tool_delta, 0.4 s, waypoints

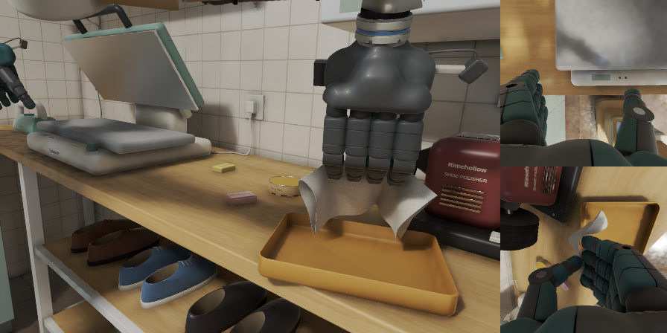R 173 114 488, 12 93 35, -29 37 -88, 0, tips 0 -16 178, 43 7 182, 14 7 182, -14 7 182, -43 7 182. L -751 82 1133, 26 91 31, 76 0 -65, 156, tips 0 97 180, 43 -93 183, 14 -93 183, -14 -93 183, -43 -93 183. Camera 1115, 1 24 97, 100 -3 0

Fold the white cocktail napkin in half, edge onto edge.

R500500501t500502499i500498499m500498499r500498499l500498499 L500500501500499499500
